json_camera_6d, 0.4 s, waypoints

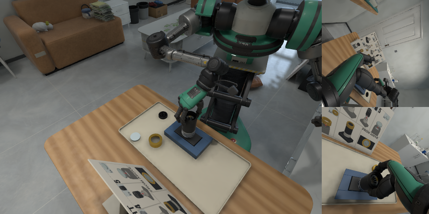R 113 45 691, 4 70 71, -89 34 -29, 50, tips 15 13 124, 24 78 125, 6 78 125, -10 42 57, -22 42 51. L 435 -23 469, -94 -33 13, 35 -86 38, 96, tips 15 12 123, 21 -106 124, 4 -106 125, -13 -107 122, -28 -104 102. Base. Camera 667, -3 -70 -71
{"right": {"position": [0.113, 0.045, 0.691], "rotation": [0.445, 0.627, -0.640, -0.894, 0.344, -0.286], "gripper": 0.050, "thumb": [0.015, 0.013, 0.124], "index": [0.024, 0.078, 0.125], "middle": [0.006, 0.078, 0.125], "ring": [-0.010, 0.042, 0.057], "little": [-0.022, 0.042, 0.051]}, "left": {"position": [0.435, -0.023, 0.469], "rotation": [0.017, -0.396, -0.918, 0.352, -0.857, 0.376], "gripper": 0.096, "thumb": [0.015, 0.012, 0.123], "index": [0.021, -0.106, 0.124], "middle": [0.004, -0.106, 0.125], "ring": [-0.013, -0.107, 0.122], "little": [-0.028, -0.104, 0.102]}, "base": [0.000, 0.000, 0.000]}

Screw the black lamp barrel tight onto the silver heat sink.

{"right": {"position": [0.112, 0.045, 0.691], "rotation": [0.591, 0.562, -0.579, -0.806, 0.449, -0.387], "gripper": 0.056, "thumb": [0.015, 0.010, 0.124], "index": [0.024, 0.083, 0.126], "middle": [0.006, 0.083, 0.125], "ring": [-0.010, 0.041, 0.057], "little": [-0.021, 0.041, 0.052]}, "left": {"position": [0.434, -0.024, 0.469], "rotation": [0.012, -0.396, -0.918, 0.364, -0.853, 0.373], "gripper": 0.096, "thumb": [0.015, 0.012, 0.123], "index": [0.021, -0.106, 0.124], "middle": [0.004, -0.106, 0.125], "ring": [-0.013, -0.107, 0.122], "little": [-0.028, -0.104, 0.102]}, "base": [0.000, 0.000, 0.000]}
